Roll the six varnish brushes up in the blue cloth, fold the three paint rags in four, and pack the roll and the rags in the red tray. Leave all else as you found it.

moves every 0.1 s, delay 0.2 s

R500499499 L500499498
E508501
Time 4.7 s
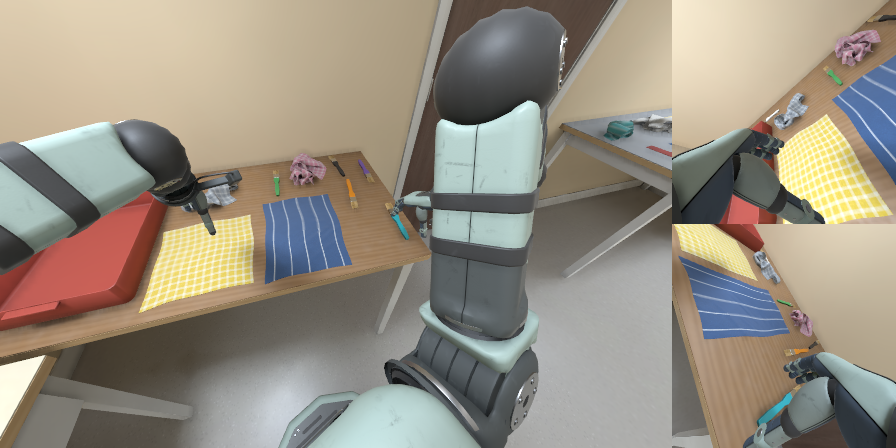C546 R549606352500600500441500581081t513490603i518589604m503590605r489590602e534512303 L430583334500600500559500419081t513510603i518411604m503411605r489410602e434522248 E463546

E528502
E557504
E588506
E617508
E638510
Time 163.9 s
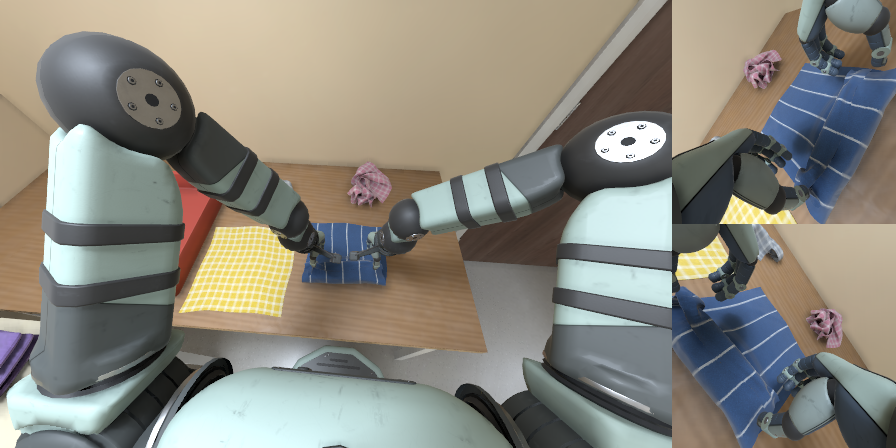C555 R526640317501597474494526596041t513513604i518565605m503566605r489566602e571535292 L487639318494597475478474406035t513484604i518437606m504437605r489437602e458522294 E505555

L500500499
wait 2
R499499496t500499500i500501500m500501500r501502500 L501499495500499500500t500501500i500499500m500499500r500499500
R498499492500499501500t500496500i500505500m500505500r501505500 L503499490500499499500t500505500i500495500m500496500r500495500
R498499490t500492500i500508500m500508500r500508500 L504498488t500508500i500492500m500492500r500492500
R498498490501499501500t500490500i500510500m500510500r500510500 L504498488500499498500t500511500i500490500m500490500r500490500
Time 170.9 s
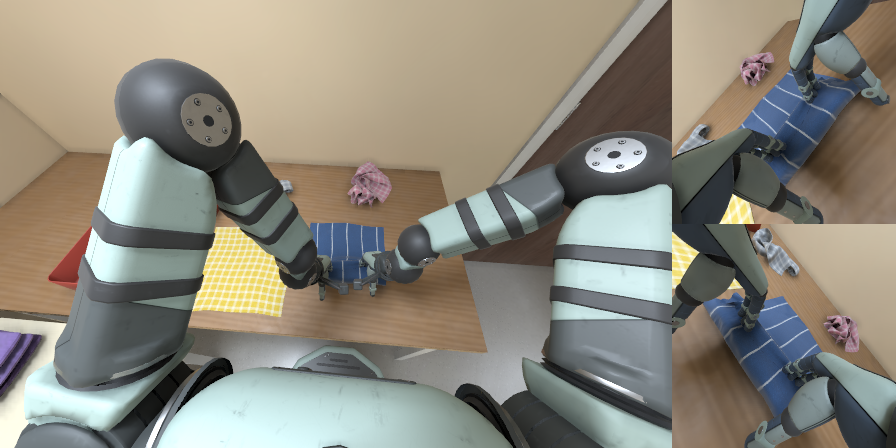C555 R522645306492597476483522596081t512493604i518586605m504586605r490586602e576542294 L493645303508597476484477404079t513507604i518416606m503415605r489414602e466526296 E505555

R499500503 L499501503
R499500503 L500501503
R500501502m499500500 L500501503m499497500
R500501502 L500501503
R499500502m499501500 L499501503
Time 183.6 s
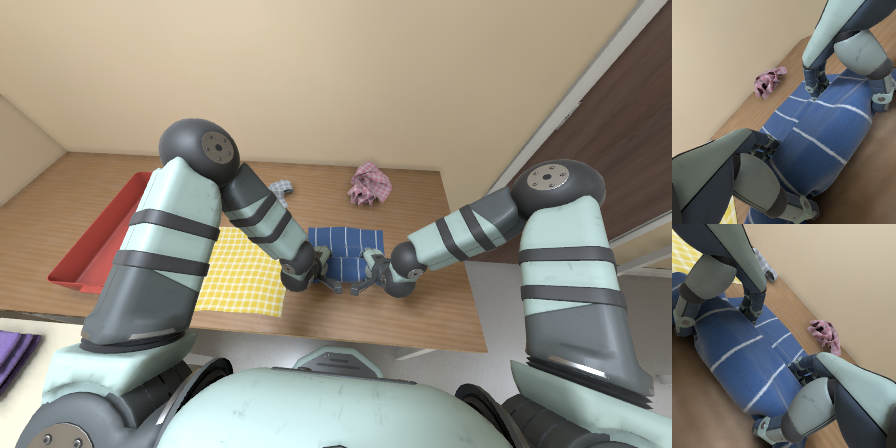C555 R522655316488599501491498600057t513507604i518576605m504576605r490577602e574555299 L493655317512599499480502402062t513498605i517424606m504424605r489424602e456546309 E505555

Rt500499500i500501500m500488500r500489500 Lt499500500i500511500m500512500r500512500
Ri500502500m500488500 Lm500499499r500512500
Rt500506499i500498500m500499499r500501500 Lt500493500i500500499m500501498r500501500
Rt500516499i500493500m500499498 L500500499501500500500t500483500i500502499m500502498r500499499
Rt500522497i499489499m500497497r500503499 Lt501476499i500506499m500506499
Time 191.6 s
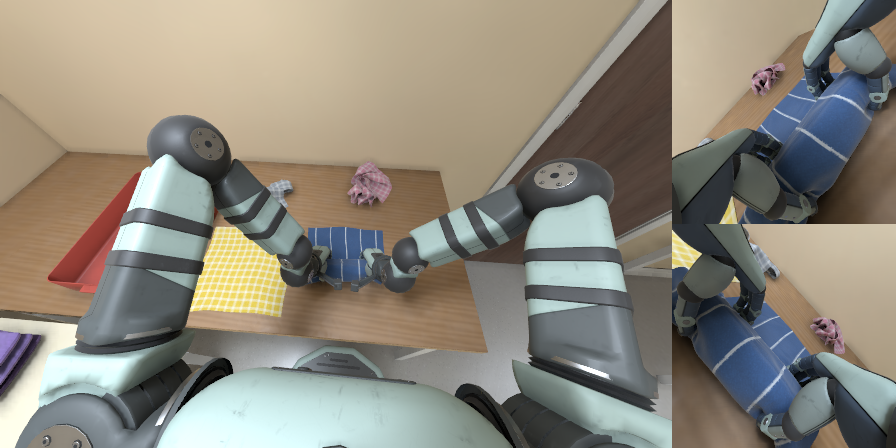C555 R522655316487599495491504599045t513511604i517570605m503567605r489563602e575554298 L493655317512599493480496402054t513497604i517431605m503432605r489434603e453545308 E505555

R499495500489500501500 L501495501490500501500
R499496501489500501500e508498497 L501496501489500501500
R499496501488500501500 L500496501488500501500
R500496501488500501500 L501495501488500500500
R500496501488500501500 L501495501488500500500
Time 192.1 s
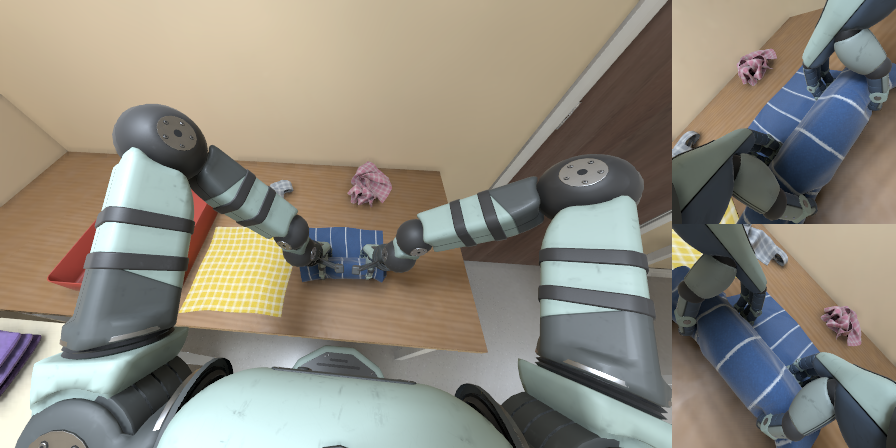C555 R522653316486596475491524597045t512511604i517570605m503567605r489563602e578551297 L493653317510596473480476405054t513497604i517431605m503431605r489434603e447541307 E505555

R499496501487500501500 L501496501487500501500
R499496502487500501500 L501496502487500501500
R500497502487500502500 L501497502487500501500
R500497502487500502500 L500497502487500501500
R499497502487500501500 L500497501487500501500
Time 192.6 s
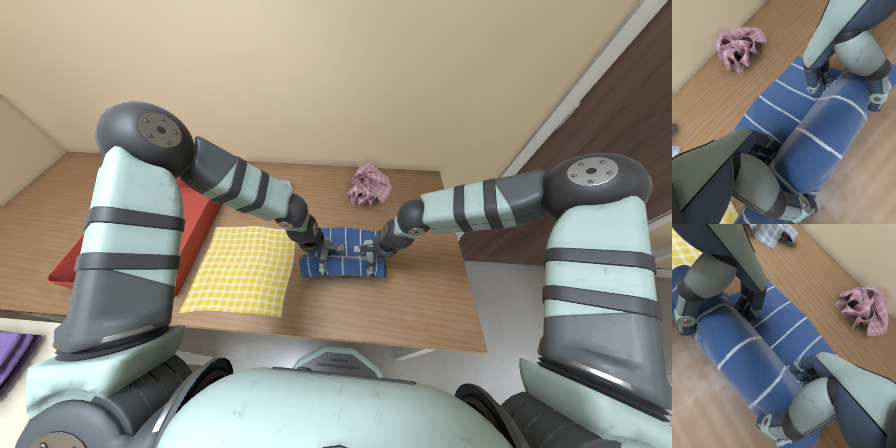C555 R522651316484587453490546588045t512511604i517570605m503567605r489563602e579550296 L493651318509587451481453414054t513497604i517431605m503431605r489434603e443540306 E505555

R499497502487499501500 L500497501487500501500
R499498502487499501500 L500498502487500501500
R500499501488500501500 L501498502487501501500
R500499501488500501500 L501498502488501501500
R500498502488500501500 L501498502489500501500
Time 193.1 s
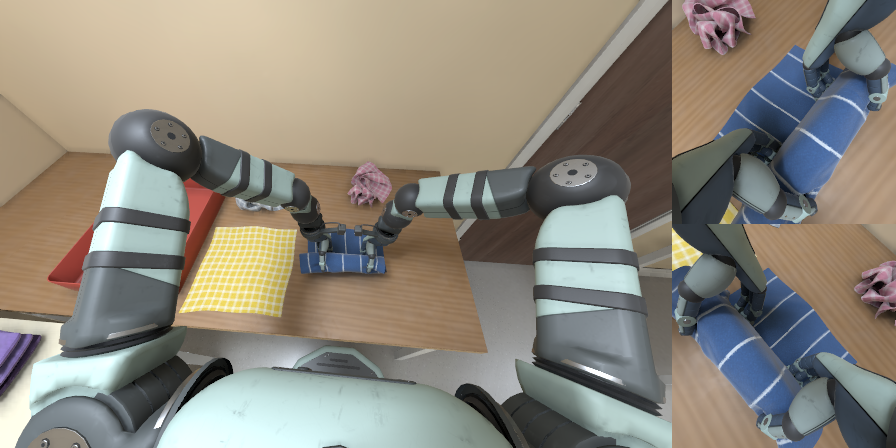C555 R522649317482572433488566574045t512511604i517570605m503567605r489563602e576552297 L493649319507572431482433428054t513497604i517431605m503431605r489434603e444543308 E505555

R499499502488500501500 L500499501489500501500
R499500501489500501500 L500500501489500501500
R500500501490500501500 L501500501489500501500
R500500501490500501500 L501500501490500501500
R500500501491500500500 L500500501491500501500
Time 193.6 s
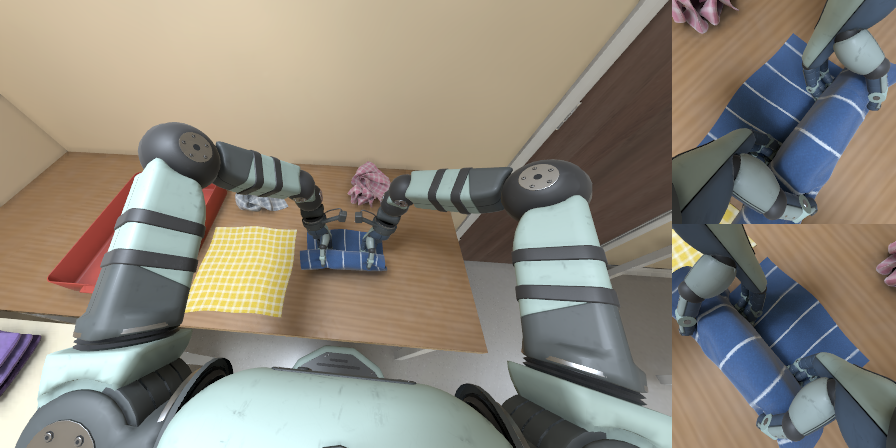C555 R522648318481556419487580558045t512511604i517570605m503567605r489563602e571555300 L493648320506556417483419444054t513497604i517431605m503431605r489434603e448548309 E505555

R500501500492499500500 L500500501492500501500
R500501499495500500500
R500500499
R500499498500500500500 L501499498500500500500
hold
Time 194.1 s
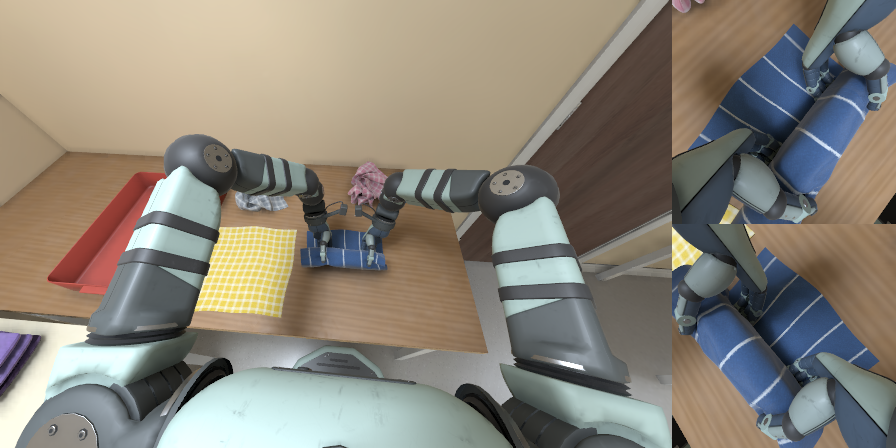C555 R522648318480544412486587547045t512511604i517570605m503567605r489563602e565559301 L493648320505545411484412455054t513497604i517431605m503431605r489434603e452553310 E505555

R500500499 L500500499
hold
hold
hold
hold
hold
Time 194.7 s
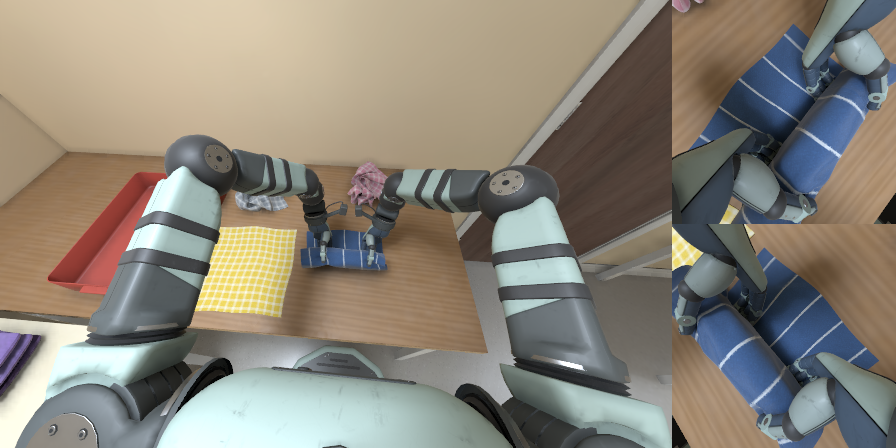C555 R523648318481544413486587547045t512511604i517570605m503567605r489563602e565559302 L493648321505545411484412455054t513497604i517431605m503431605r489434603e452554311 E505555

hold
hold
hold
hold
hold
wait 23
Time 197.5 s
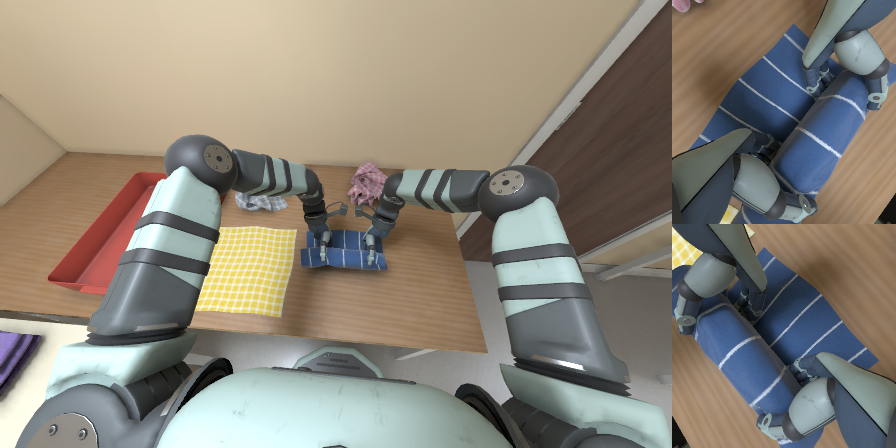C555 R523648318481544413486587547045t512511604i517570605m503567605r489563602e565559302 L493648321505545411484412455053t513497604i517431605m503431605r489434603e452554311 E505555

hold
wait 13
Re499507501
Re503515502
Re503519502
Re500517501
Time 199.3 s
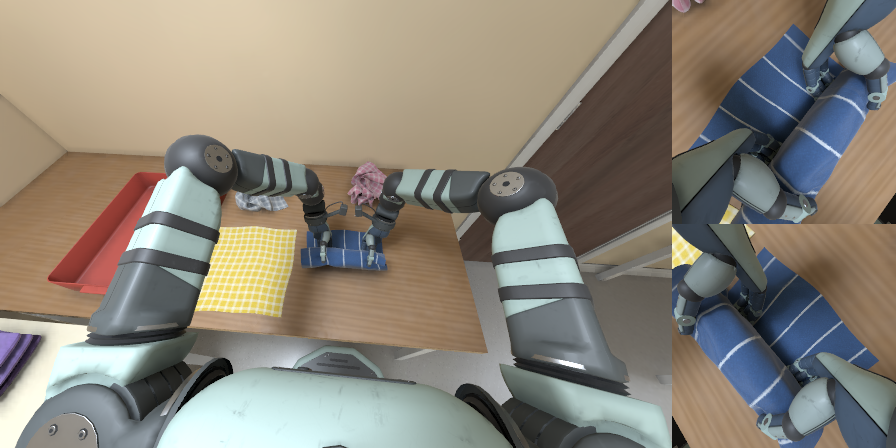C555 R523649319481544413486587547045t512511604i517570605m503567605r489563602e565560302 L493648321505545411484412455053t513497604i517431605m503431605r489434603e452554311 E505555

Re499517501
R499499499e497517501
R499498499t501514499i500493500m501496500r500501500e497510502
R499497498t501500502i500503502m500507501r500509501e498501501
R500496498501500500500t501484501i500512501m500517501r500517502e500497501
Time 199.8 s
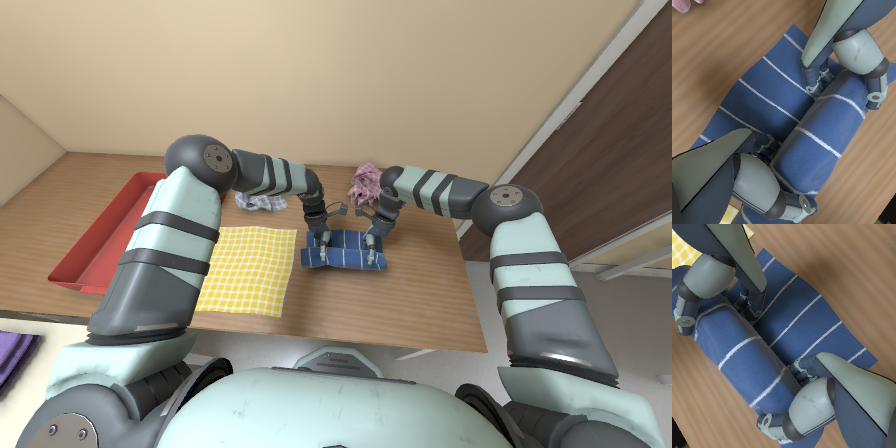C555 R523648319480544412486587547045t512511604i517570605m503567605r489563602e568569302 L493648321505545411484412455053t513497604i517431605m503431605r489434603e452553311 E505555

R500496499t501481499i500514499m500518500r501516500
R500497499501500500500t500483497i500512497m500514499r500516498
R500497498501500500500t500492498i500506498r500510498 Lt500481498m500507499r501503499
R500497499502500500500t500497499m501508498r500508499 Lt500481498i500511500
R501497500r500507499
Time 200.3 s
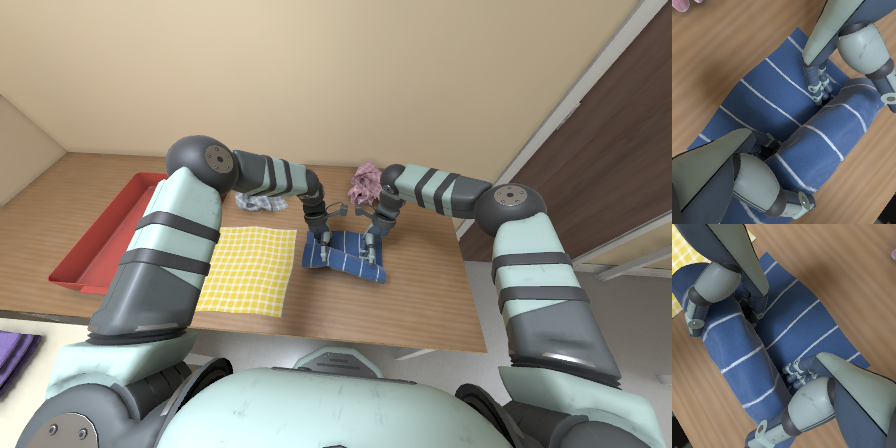C555 R522647319481546413486586548079t513493604i517586605m503583606r490582603e568569302 L493648321505545411484412455050t514494605i518429605m503433605r489437602e452554311 E505555

R501497501502500500500i500502499m500505499 Lm501507499r500502500
R500497500r499505498
R500496500502500499500m500499500r499505498 Lt500482498i500513499
R500496500503500499500m500498501 Lt501483497i500514498m500504499r500502500
R500496500508500499500m500498501r500499500 Lt501483497i499514498m500504499
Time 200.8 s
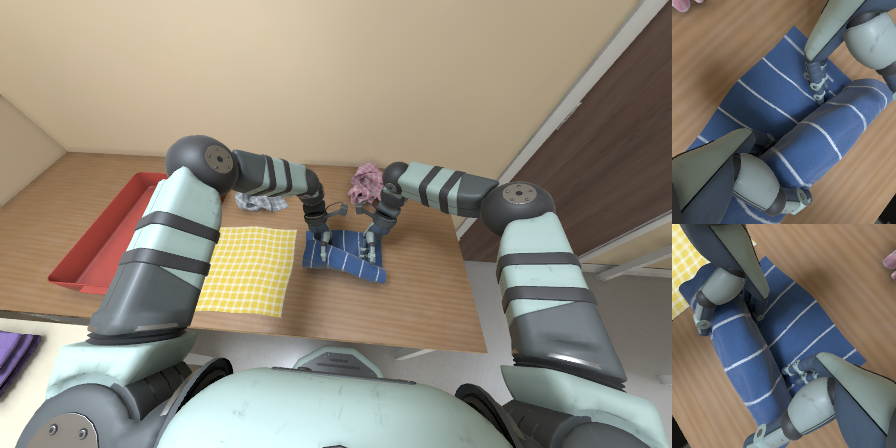C555 R523645319481548414486585551081t513491604i517584606m503591605r489589602e570567301 L493648321505545411484412455041t513488605i518430605m504439605r490439602e452554311 E505555

R500495500514500499500r500497501 Lt501485498i499512499m500503500
R500494500518500499500m500499500 Lt501493499i500507500
R500494499519500499500 Li500503501m500503501
R500496498519500499500 Lt500501500i500503500m500504500
R499497498519500499500 Lt500499500i500503500
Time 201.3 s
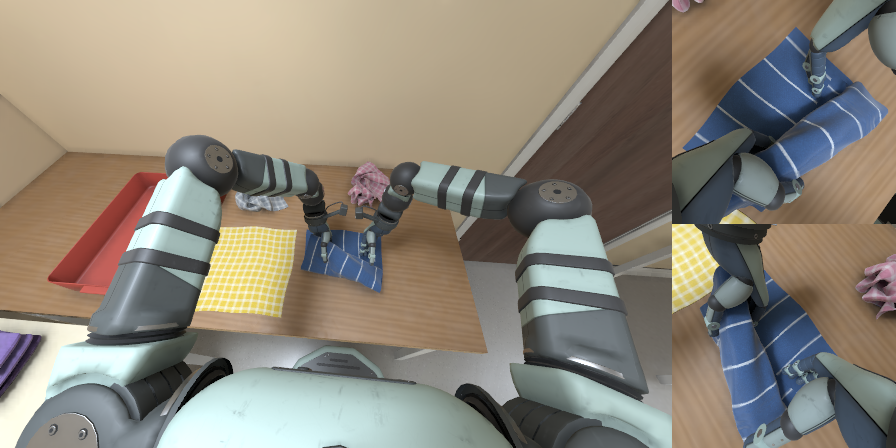C555 R523644321482567428488571569081t513491604i517584606m504588605r489589602e578564299 L493648321505545411484412455021t513476603i517441604m504443604r490441602e452554311 E505555

R499499496519501498500 Lt500498500i500504500m500503500
R500499495519501498500e512501494
R500499495519500499500 Lt500497500m500502500
R500500495518500499500 Lt500496500i500504499m500502500
R500500496518500498500 Li500505499
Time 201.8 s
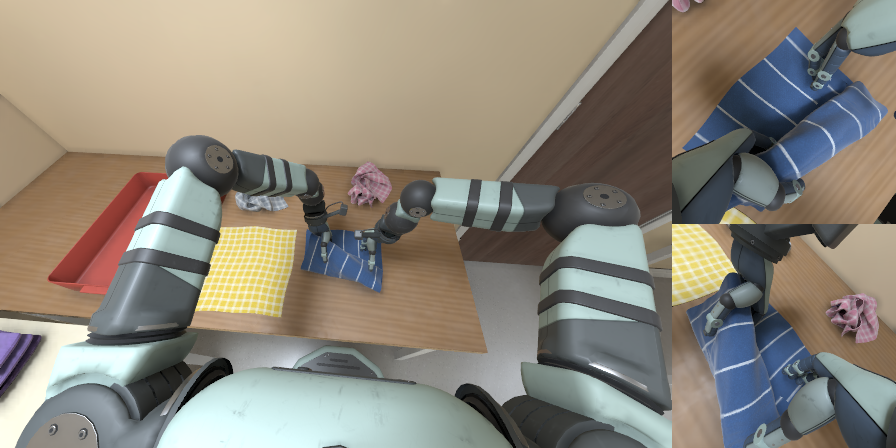C555 R523644320484589457490542590081t513491604i517584606m504588605r489589602e588561294 L493648321505545411484412455018t513476603i517443605m504448605r490441602e452554311 E505555

R499501497518500498500
R499501497518500498500 Lm500501500
R500502496517500499500 Lt500498499i500504499
R500503497517500499500 Lt500499500i500504500
R500504497517501498500
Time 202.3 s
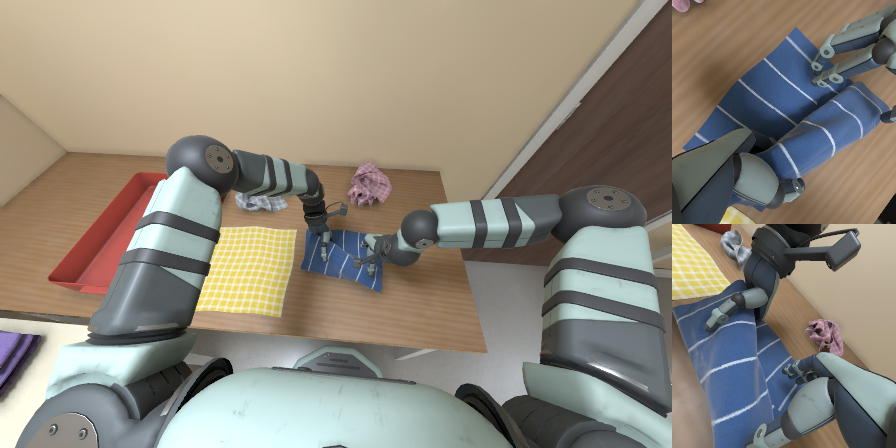C555 R523644320487599489490510599081t513491604i517584606m504588605r489589602e589561294 L493648321505545411484412455017t513476604i518443605m504450605r490441602e452554311 E505555

R499504497516501498500e490515506
R499504498515500499500e493516505
R500506499515500499500e490516506 Lt500498500
R500506499514500499500e491525505
R499504498513500499500e497535499 Lt500499500i500503499
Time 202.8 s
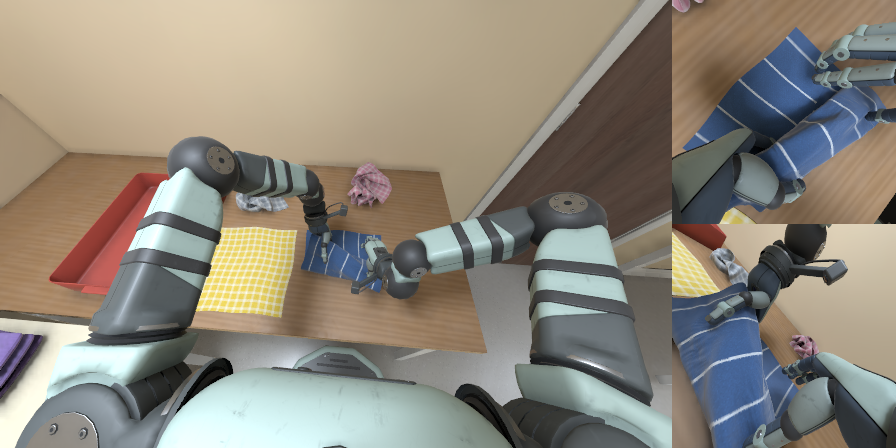C555 R523647320489598519491480598081t513490603i517584606m504588605r489589602e585567297 L493648321505545411484412455018t513477604i518443606m504450605r490441602e452554311 E505555

R499505497513500499500t499501500e500536497
R500504497510501499500t499502500e500522497 Lr500499500
Re499508499 Lt499500500
R498499499498500500500e496494503
Rt500501501e496493504
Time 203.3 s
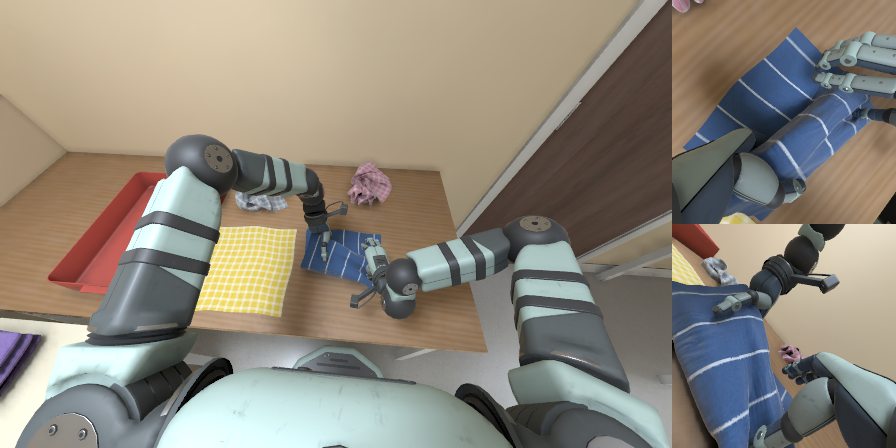C555 R523648321491592539490460591081t512491603i517584606m504588605r489589602e584582296 L493648321505545411484412455018t513477604i518443606m504450605r490440602e452554311 E505555

Re497496503
R500499498501500500500t501501500e497499502
Re497499502
hold
hold
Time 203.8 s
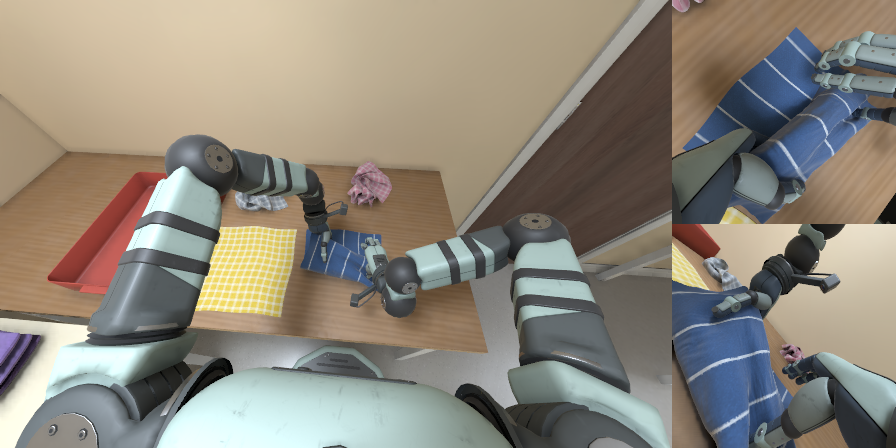C555 R523648320490593537490463592081t512492604i517585606m504588605r489589602e584580297 L493648321505545411484412455017t512477604i518444605m504450605r490440602e452553311 E505555

hold
Rt501502500
Rt501503500
Rt501503500
hold
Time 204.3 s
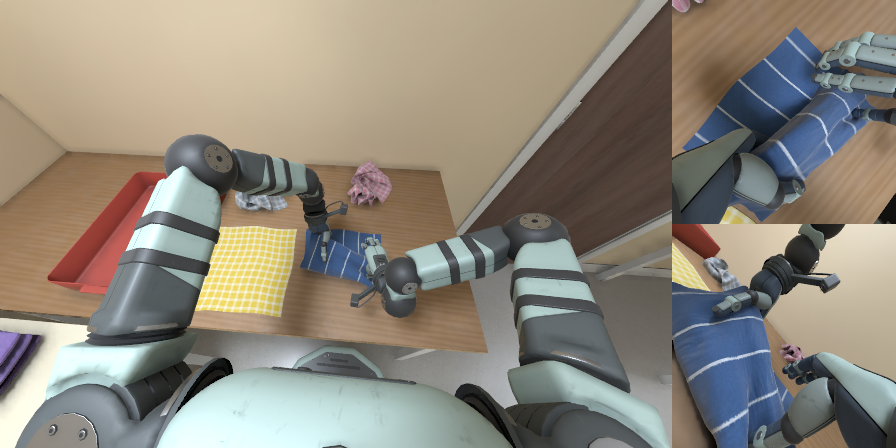C555 R523648320490593537490462592081t513493603i517585606m504588605r489589602e584581297 L493647321505545411484412455017t512477604i518445605m504450605r490440602e452553311 E505555

hold
hold
hold
Rt500501501
Rt500501500
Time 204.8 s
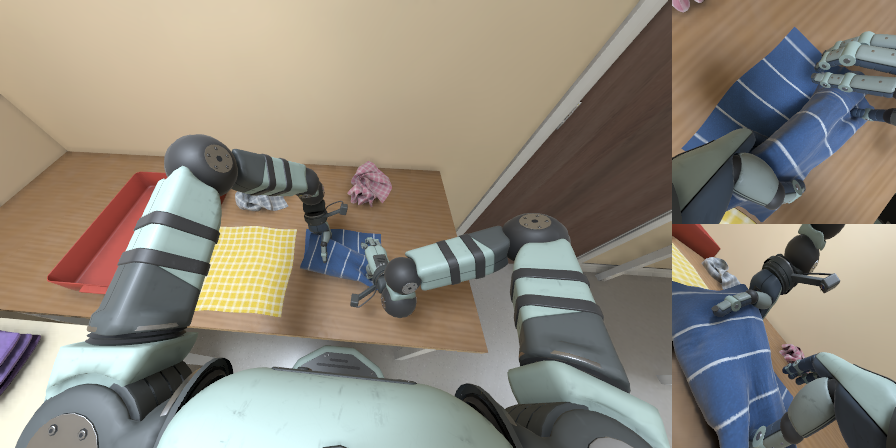C555 R523648320490593537490462592079t514495603i517585605m504588605r489589602e584581297 L493647321505545411484412455017t512477604i518445605m504450605r490440602e452553311 E505555

Rt500501500
hold
hold
hold
Rt499500500
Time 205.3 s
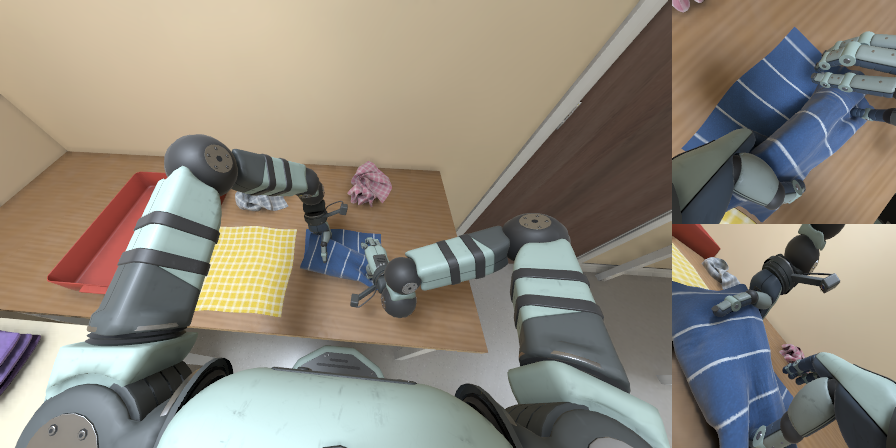C555 R523648320490593537490462592079t513495603i517586605m504588605r489589602e584581297 L493647321505545411484412455017t512477604i518445605m504450605r490440602e452553311 E505555

hold
hold
hold
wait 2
Rt500501501
hold
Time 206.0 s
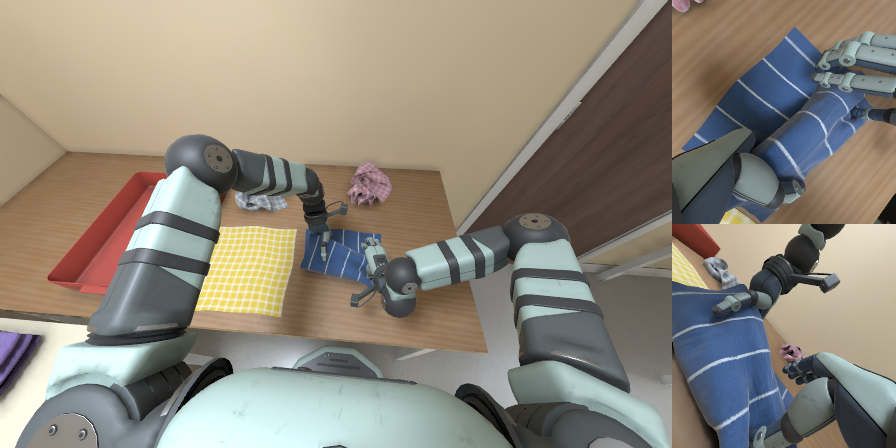C555 R523648320490592537490462592079t513495603i517586605m504588605r489589602e584581297 L493647321505545411484412455017t512477604i518445605m504450605r490440602e452553311 E505555

hold
hold
Rt501500500
hold
hold
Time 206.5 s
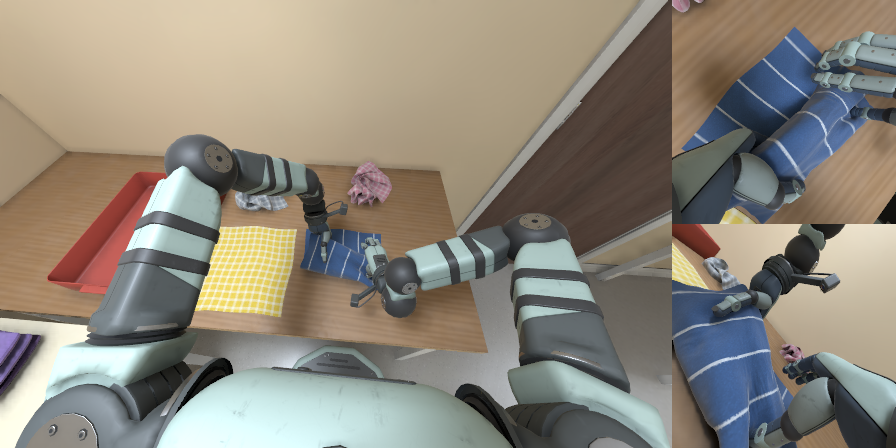C555 R523648320490593537490462592079t513496604i517586605m504588605r489589602e584581297 L493647321505545411484412455017t512477604i518445605m504450605r490440602e452553311 E505555

hold
hold
hold
hold
hold
hold
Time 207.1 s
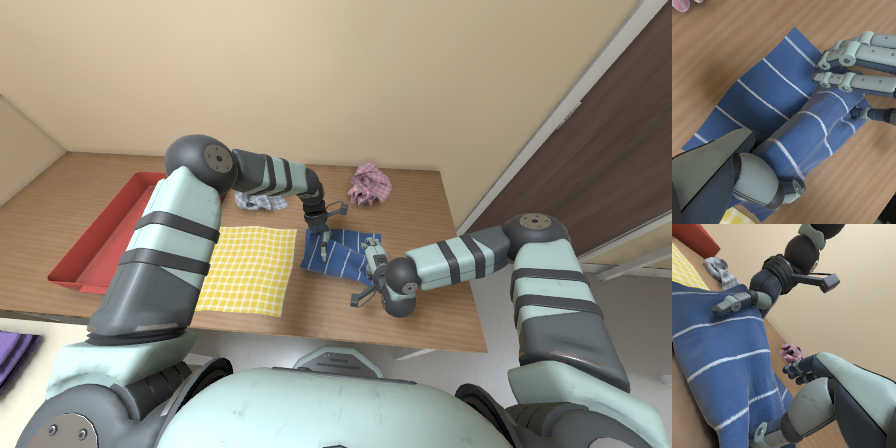C555 R523648320490592537490462592079t513496604i517586605m504588605r489589602e584581297 L493647321505545411484412455017t512477604i518445605m504450605r490440602e452553311 E505555

hold
hold
hold
hold
hold
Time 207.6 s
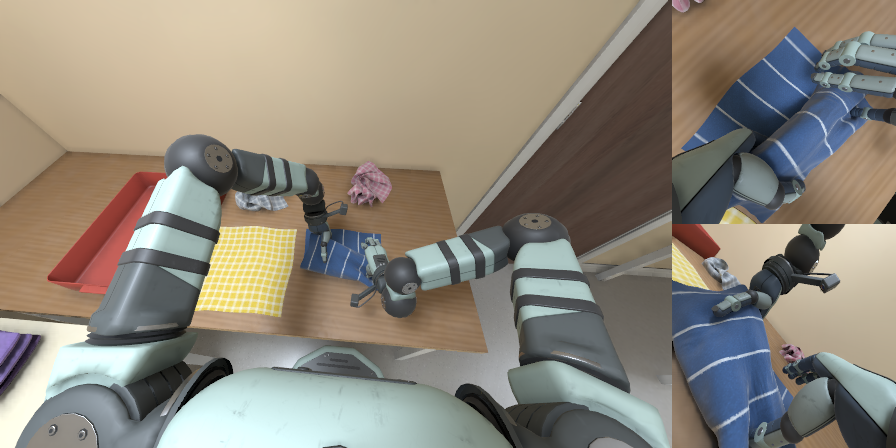C555 R523648320490593537490462592079t513495604i517586605m504588605r489589602e584581297 L493647321505545411484412455017t512477604i518445605m504450605r490440602e452553311 E505555

hold
Re501488501
Re502481501
Rt500500499e501481501
Re500483501
Rt499500500e499484501
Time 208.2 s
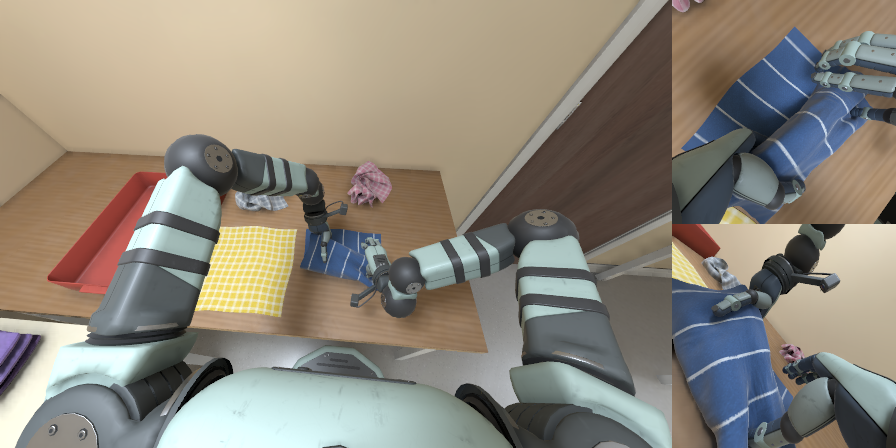C555 R523648320490593537490462592079t514495604i517586605m504588605r489589602e585577296 L493647321505545411484412455017t512477604i518445605m504450605r490440602e452553311 E505555

Re498485501
Rt499501501 Li500499500m500494500r500504500
Rt500501500e496486502
R498499499
Re495488501
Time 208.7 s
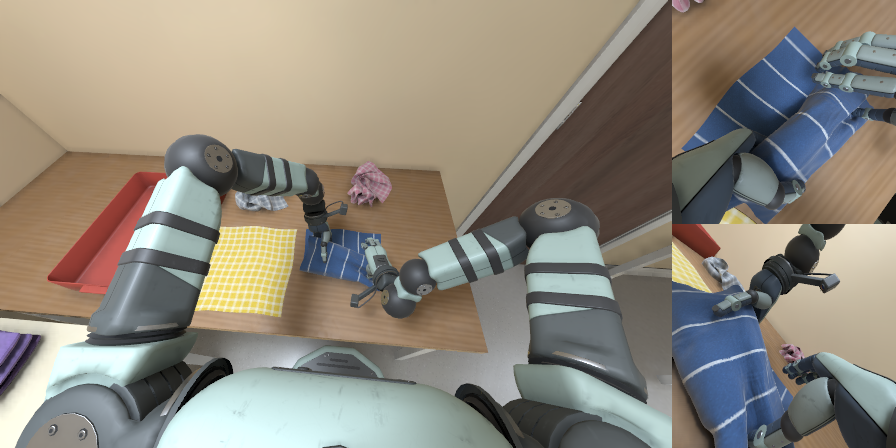C555 R523648320490592537490462592079t513495604i517586605m504588605r489589602e586571296 L493647321505545411484412455018t512477604i518445605m504449605r490440602e452553311 E505555

hold
hold
Rt500497500e491492503
Rt500496500
Rt500496500e489495504 Le502502500
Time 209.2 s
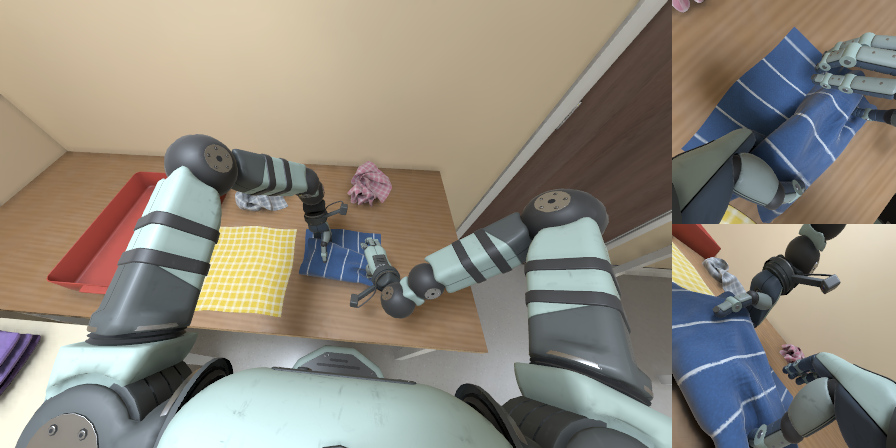C555 R523648320491593537490463592078t513496604i517586605m504588605r489589602e584566297 L493647321505545411484412455021t512477604i518444605m504444605r490444602e452553311 E505555

R499499498t500499501i501500500m500499500r500498500e493502503 L500499498501500500500t500502500i500498500m500497500r500498500
R498496498499500501500t500497499i500503499m500502500r500501500e517516493 L500497497505500500500t500506500i500494500m500494500r500494500
R498494498497500501500i500504499e543535481 L500496496509500499500t500509500i500489500m500491500r500491500
R498493498497500501500e549548472 L500495496511500499500t500511500i500486500m500489501r500489500
R500493499498500501500e542553465 L500496495511500499500t500511500i500484499m500489500r500489500
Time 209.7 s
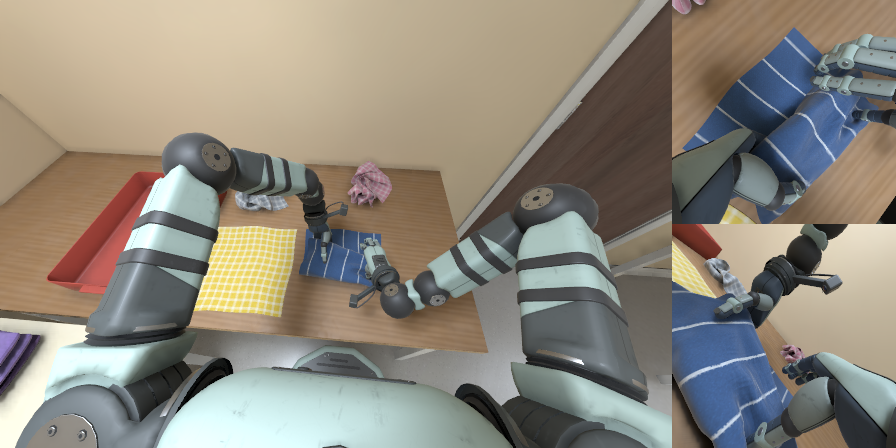C555 R522647320490593536490463593081t512491604i518585605m504588605r489588602e583566297 L493647320505547412484413453025t512479604i518441605m504442605r490441602e451552310 E505555

R499493499498500501500e533560460 L499497495511500499500t500512500i500484498m500489500r500489500
R501494499497500500500e522563459 L499497496511500499500t500512500i500484498m500489500r500489500
R501495499497500500500e509559460 L499497496511500499500t500512500i500484498m500489500r500489500
R501497499498500500500e500553460 L499498495511500499500t500511499i500491499m500489500r500491500
R499498499498500500500e492551461 L499498496511500499500t501510499i500498500m500489500r500490500
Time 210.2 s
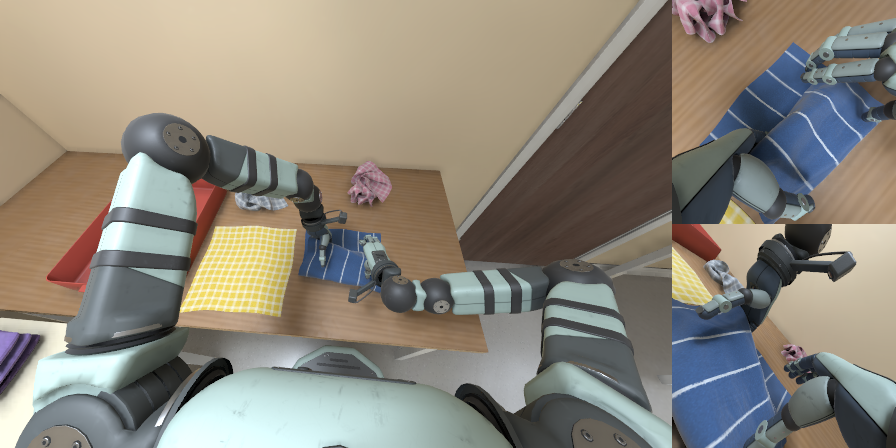C555 R521644319489595530490469595081t512489603i517589604m503589605r489590602e603596278 L493646319506564424483425436063t512496605i518417604m503425605r490424602e445544308 E505555

R501499498497501500500e484548461 L499499496511500499500i500503501m500491500r500492500
R501500497496501500500e479542465 L499499495511500499500i500503501r500495500
R501502496496501500500e477534470 L499499495511500499500i500502501m500499500
R500502496496501500500e477528476 L499500496511500499500m500501500
R500503495495500500500e477523480 L499501495511500499500
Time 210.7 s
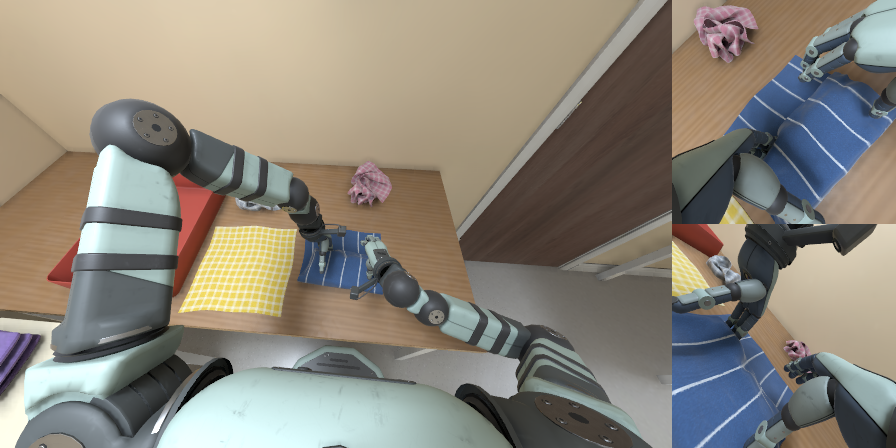C555 R522644318490597523490476597081t512489603i517589604m503589605r489590602e598623258 L493646318507579439481441422081t513510603i518410604m503409605r490410602e443539306 E505555

R500503495495500501500e478518484 L499500496511500499500
R499503495496500501500e481514486 L499500496510500500500
R499503495496500500500e483512489 L499501496510500500500
R500503496496500500500e483510491 L500501496511500499500
R500503496496500500500e484509492 L500502496511500499500
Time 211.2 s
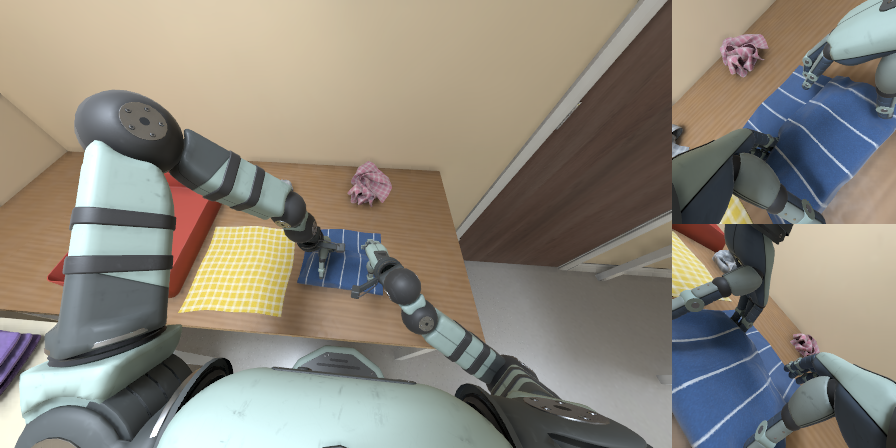C555 R522646316488598514491485598081t512489603i517589604m503589605r489590602e586635247 L493647317508590456481458411081t513510603i518411604m503410605r490410602e443536305 E505555

R499503496496500500500e486507493 L500502496511500499500
R499503497496500500500e487506495 L499503496511500499500
R499503497496500500500e488505496 L499504497511500499500
R499503497497500500500e488505496 L500505497511500499500
R499503497497500500500 L500505497511500499500
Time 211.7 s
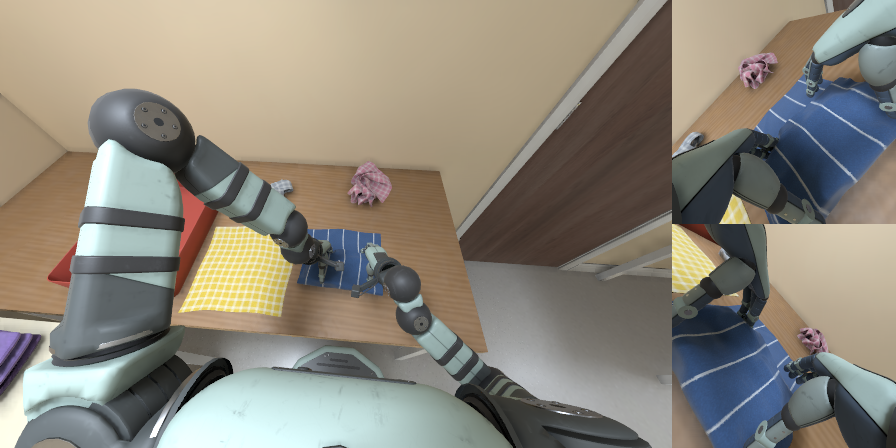C555 R522648314488599506491493599081t512489603i517589604m503589605r489590602e578640242 L493648316510597476480478404081t513510603i518411604m503410605r490410602e447536305 E505555

R500503498497500500500 L499505497511500500500
R500503498497500500500 L500504497510500500500
L500502498506500499500
R499500499499500500500
hold
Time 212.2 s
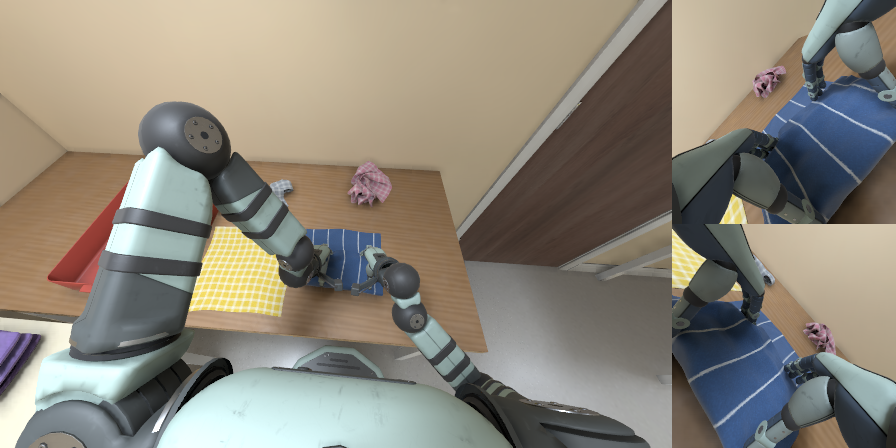C555 R522649313488599500491499600081t512489603i517589604m503589605r489590602e573642240 L493651315511599496480498402081t513510603i518411604m503410605r490410602e457540306 E505555

hold
hold
hold
hold
hold
hold
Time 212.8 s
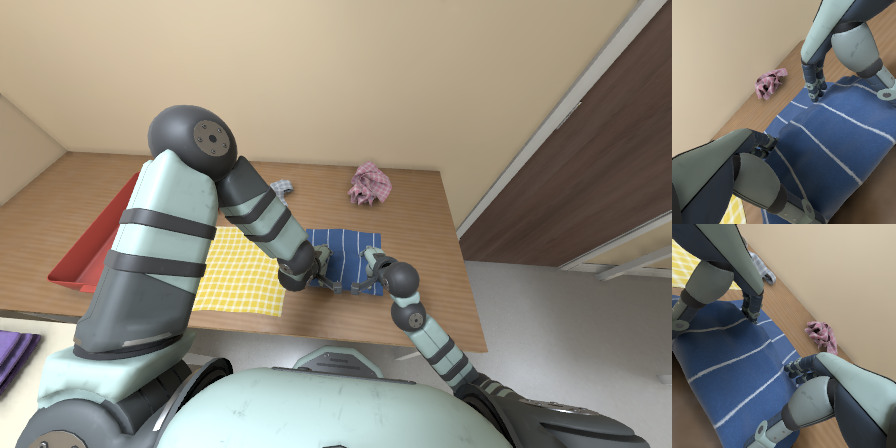C555 R522650313488599499491500600081t512489603i517589604m503589605r489590602e572642240 L493651315512599498480500402081t513510603i518411604m503410605r490410602e457541307 E505555

Re502499503
Re506497507
Re507497508
L500500499
hold
hold
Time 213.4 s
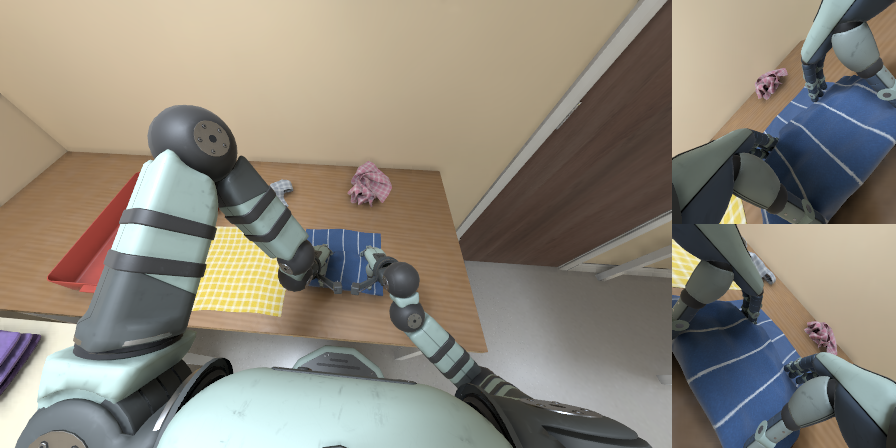C555 R522650313488599499491500600081t512489603i517589604m503589605r489590602e575641243 L493651315512599498480500402081t513510603i518411604m503410605r490410602e457541307 E505555

hold
Lt500504499i500496498m500498499
Lt500511495i500489494m500492496r500495498
Lt498516491i500483489m500485491r500491495
Lt498516488i500482487m500485489r500484489
Lt500511490i500487489m500489491r500484488
Li500493493m500492494
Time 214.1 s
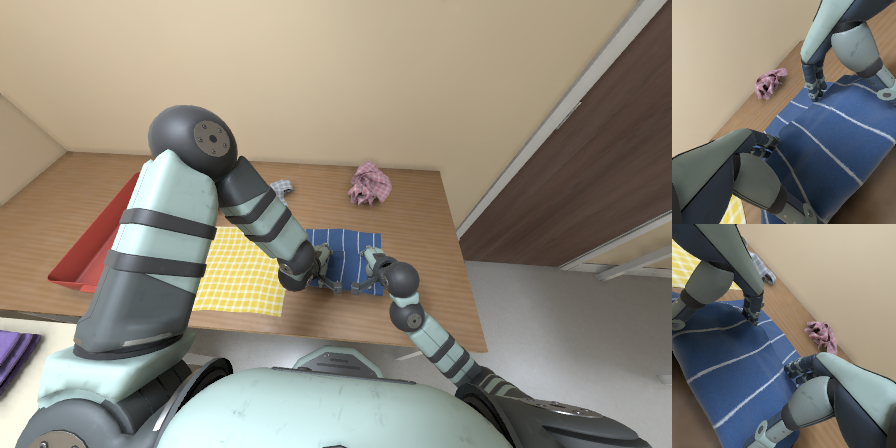C555 R522650313488599499491500600081t512489603i517589604m503589605r489590602e575641243 L493651315512599498480500402081t513520599i517403601m503402601r490405600e457541307 E505555

Li500497496m500496496r500494495
Li500499499
Lm500499499
Rt500497499i500504498m500502499r500501500
Rt501490496i500512494m500508496r500505498
